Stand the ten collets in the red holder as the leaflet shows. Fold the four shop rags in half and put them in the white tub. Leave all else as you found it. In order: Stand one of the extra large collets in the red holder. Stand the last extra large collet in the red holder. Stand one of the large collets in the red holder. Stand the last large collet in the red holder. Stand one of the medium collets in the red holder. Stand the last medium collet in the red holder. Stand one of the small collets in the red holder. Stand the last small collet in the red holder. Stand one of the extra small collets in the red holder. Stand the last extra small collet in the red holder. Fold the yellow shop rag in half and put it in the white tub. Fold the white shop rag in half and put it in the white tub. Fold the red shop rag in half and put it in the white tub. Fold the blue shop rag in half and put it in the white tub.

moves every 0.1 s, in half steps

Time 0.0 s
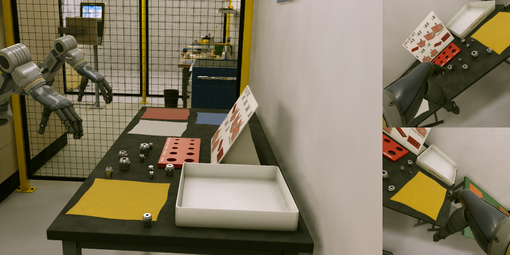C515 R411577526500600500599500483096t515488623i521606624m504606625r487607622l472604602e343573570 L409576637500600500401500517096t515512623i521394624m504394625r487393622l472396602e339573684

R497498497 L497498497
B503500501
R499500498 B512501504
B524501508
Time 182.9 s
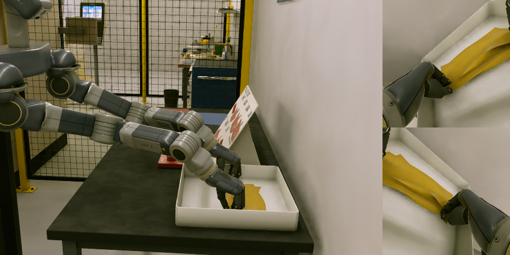C515 R535627507510599499599490495000t514540625i521549625m504548626r487547622l472549609e439580548 L538627557511599499401511505002t514466626i521450625m504449627r487449621l472451609e456587619

Rt501508499 Lt502475492i499510496m501505496
Rt502516494i499493497m501495498 Lt504461484i498518492m501508495
Rt504530485i498485493m501491495 L498504501t506453475i497524488m501512493r500501500
Rt507539476i497479489m501488493
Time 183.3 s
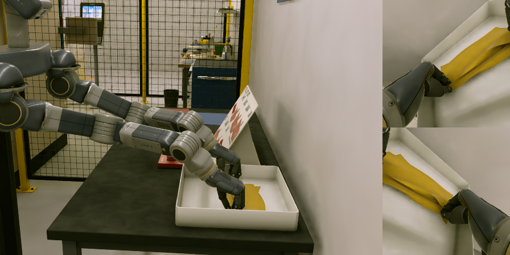C515 R535627507510599499599490495000t513545624i521549625m504547625r487547622l472549609e439580548 L538627557511599499401511505000t515462626i521449626m504447626r488453622l472451609e455587619

Rt507536478
hold
R498506499t507533480
hold
Ri497479489m500489494
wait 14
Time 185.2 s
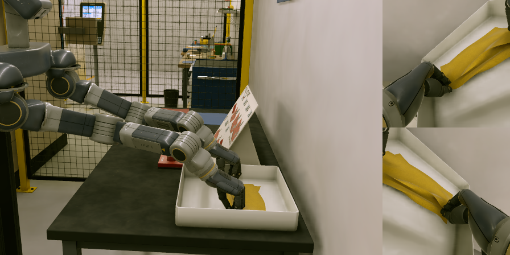C515 R535628507510599499599489495000t514547623i522550625m505547625r487547622l472549609e439580548 L538627557511599499401511505000t514462626i521449626m503448626r488453622l472451609e455587620

R498494499501500498500
R498488499t505527485i497483492m500493496r500502500l500502500
R500482500501498496500t503509495i499496497m500502498r500508500l499506500
R500480500t501490501i500510501m499507499r499513500l500511500
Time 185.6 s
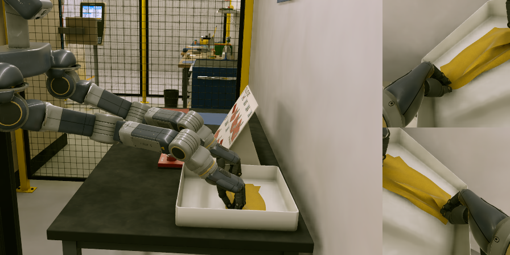C515 R535625507512599500599488495000t514547623i523551625m505550625r487551622l472553609e438580548 L538627557511599499401511505000t514462626i521449626m503448626r488453622l472451609e455587620

R499480502501500498500t501485501i499513501m499512500r500511500l500513500
R500480500501500498500t501486502i500509500m500509500r501508500l501507500
Ri499504499m500507501l501505500
R498496499501500498500
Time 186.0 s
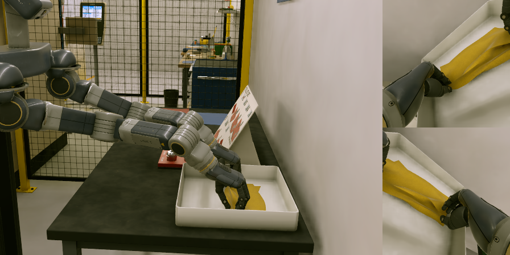C515 R535622507513599500599487495012t515533624i522561625m504560625r488561622l473563609e439578548 L538627557511599499401511505000t514462626i521449626m503448626r488453622l472451609e455587620

R498498499i499500500
hold
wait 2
Rt500483500i500494500m500495500r500495500l500494500
Rt500470500
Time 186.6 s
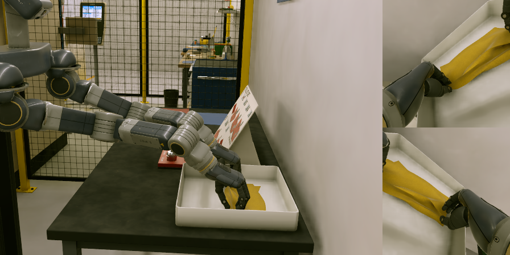C515 R535622507514599500599486495016t515530625i521560626m504560625r488561622l473563609e438579549 L538627557511599499401511505000t514462626i521449626m503448626r488453622l472451609e455587620

hold
hold
hold
R498500499
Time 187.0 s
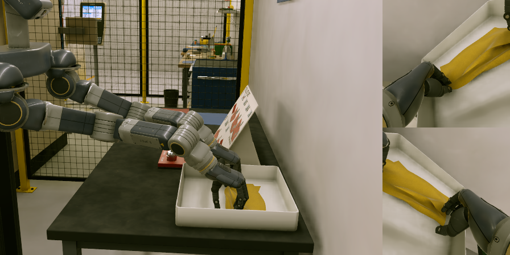C515 R535622507514599500599486495037t515504624i521556625m504556625r488557622l473558609e438579549 L538627557511599499401511505000t514462626i521449626m503448626r488453622l472451609e455587620

hold
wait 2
R504504501
R510508501498500501500
R513508499
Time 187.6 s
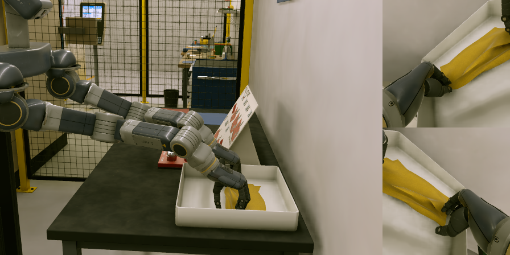C515 R537623507513599499599487496038t515503624i521556625m504556625r488557622l473558609e439579548 L538627557511599499401511505000t514462626i521449626m503448626r488453622l472451609e455587620

R510508501
R506512500
R504512501499500502500
R502508501
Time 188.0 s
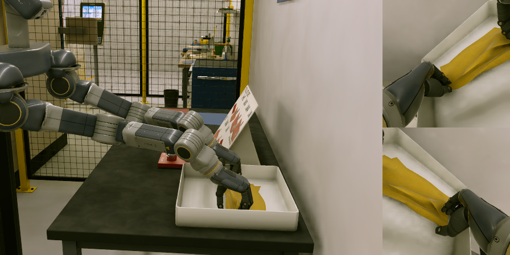C515 R539626507512599499599488496038t515503624i521556625m504556625r488557622l473558609e440580546 L538627557511599499401511505000t514462626i521449626m503448626r488453622l472451609e455587620

hold
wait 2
R498500499
R498504499
R498506499
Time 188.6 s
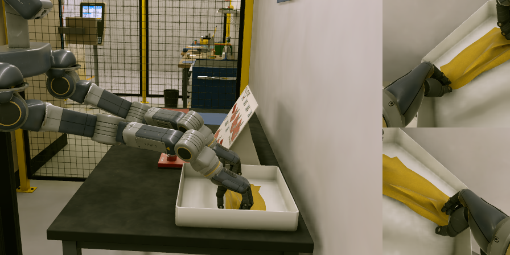C515 R539626507512599499599488496038t515503624i521556625m504556625r488557622l473558609e440580546 L538627557511599499401511505000t514462626i521449626m503448626r488453622l472451609e455587620

R500506500
hold
R498504499t499500500
hold
R498506499t499503501
Rt500505501
Rt500507502
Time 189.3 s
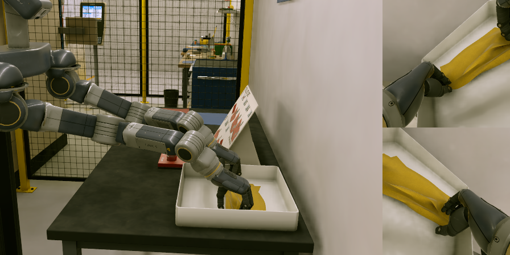C515 R539627507512599499599488495038t515503625i521556625m504556625r488557622l473558609e440580545 L538627557511599499401511505000t514462626i521449626m503448626r488453622l472451609e455587620

R498508499
R500508500t500504501
R500508500t499498500
Rt499496499
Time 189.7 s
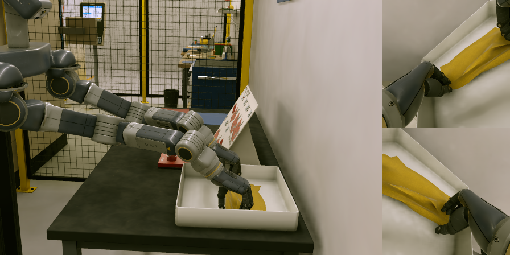C515 R539627507511599499599489495038t515503626i521556625m504556625r488557622l473558609e440580545 L538627557511599499401511505000t514462626i521449626m503448626r488453622l472451609e455587620

Rt500496499
hold
Rt501497500
Rt504516500
Rt501519500
Rt497519499
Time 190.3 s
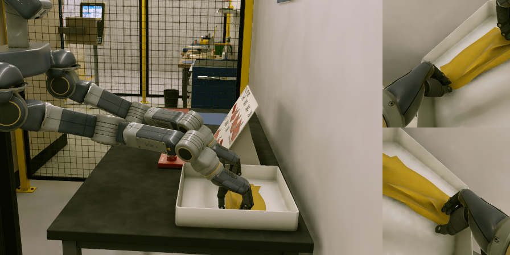C515 R539627507511599499599489495032t516509625i521556625m504556625r488557622l473558609e440580545 L538627557511599499401511505000t514462626i521449626m503448626r488453622l472451609e455587620

Rt492513498
Rt490509498
Rt492509498
Rt497509498
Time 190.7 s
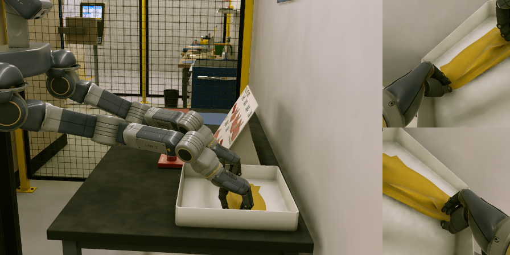C515 R539627507512599499599488495017t507524623i521556625m504556625r488557622l473558609e440580545 L538627557511599499401511505000t514462626i521449626m503448626r488453622l472451609e455587620

Rt502509498
Rt506507499
hold
hold
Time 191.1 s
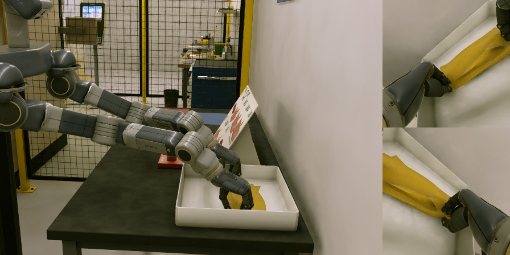C515 R539627507512599499599488496011t510530622i521556626m504556625r488557622l473558609e440580545 L538627557511599499401511505000t514462626i521449626m503448626r488453622l472451609e455587620

Rt502502499
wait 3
R498496499
R496494499
Rt501502500
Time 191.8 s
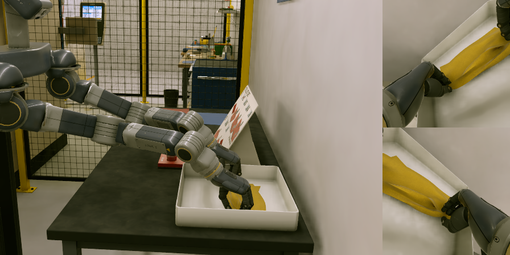C515 R539627507512599499599488495010t512531622i521556626m504556625r488557622l473558609e440580545 L538627557511599499401511505000t514462626i521449626m503448626r488453622l472451609e455587620

hold
hold
R496496501t503501503i500494500m500495500r500495500l500495500
R494496500
R493496502t502502502i500493499m500495500r500494500l500494500
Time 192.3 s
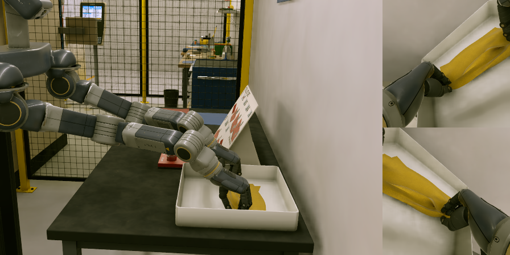C515 R538626507512599499599488495007t514531624i521553626m504553626r488553622l472555610e440580546 L538627557511599499401511505000t514462626i521449626m503448626r488453622l472451609e455587620

R494498500t501506500i500493498m500494500r500494500l500494500
R494500500t501508500
hold
Rt501506499
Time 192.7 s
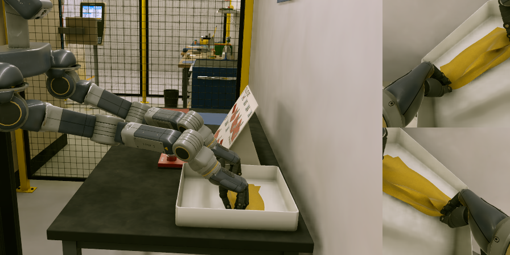C515 R537626507512599499599488496001t515533626i521549625m504550627r488547622l472549610e439580547 L538627557511599499401511505000t514462626i521449626m503448626r488453622l472451609e455587620

Rt502521493i498490496m501492496
Rt504534485i497483492m501489494
Rt506543477i497478488m501486492
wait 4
R498496499 L498500501500500500500
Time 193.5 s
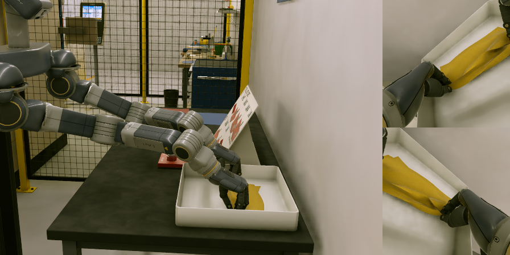C515 R537626507512599499599488495000t515536625i521549625m505550627r488547622l472549610e439580547 L538627557511599499401511505000t514462626i521449626m503448626r488453622l472451609e455587620

R499492498501500498500 L499494502
R501486498 L501486502501500498500
R501480498501500498500 L502480501499500496500
R501478498501500496500 L502476501499500496500
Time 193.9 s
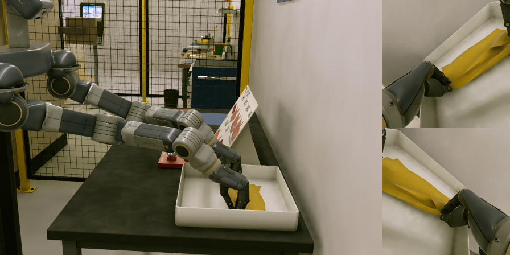C515 R538623507513599499599487495000t515536625i521549625m505550627r488547622l472549610e439579547 L538625557512599499401512505000t515461626i521449626m503448626r488453622l472451609e456586620

R502478499 L504476501
R504480501501500498500 L504476501501500496500
R504480499501502498500 L506478500
R504480499 L508480500499500496500
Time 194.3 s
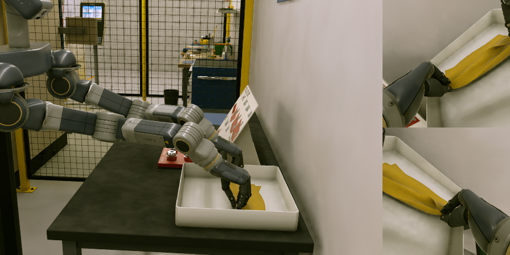C515 R539619507515599499599485495000t515536625i521549625m505550627r488547622l472549610e440578547 L540620558514599499401514505000t515461626i521449626m503448626r488453622l472451609e456585620

R505482497501500498500 L506480500
R505484497499500496500 L506480500
R502484499 L506482500501500498500
R502486501501500498500 L504488499501500496500
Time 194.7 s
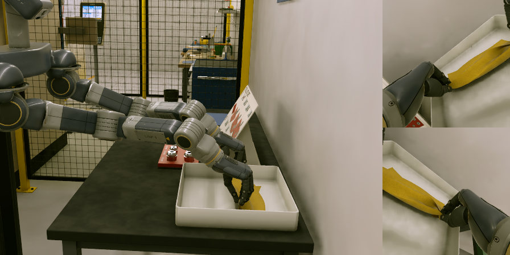C515 R540616507517599499598483495000t515536625i521549625m505550627r488547622l472549610e441577547 L542616558516599499401516505000t515461626i521449626m503448626r488453622l472451609e457583620

R502490501 L502492501
L500494500
hold
hold
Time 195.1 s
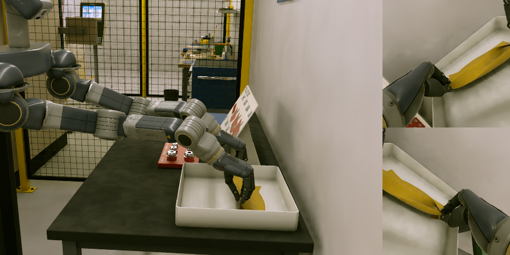C515 R541615507517599499598483495000t515536625i521549625m505550627r488547622l472549610e441576546 L543615558517598499402517505000t515461626i521449626m503448626r488453622l472451609e457582619

R500494500501500498500 L502494501
R504488499e505488497 L506488500499502498500
R509480498499500496500 L509480498499502496500
R513476499500500494500 L513476499500500494500
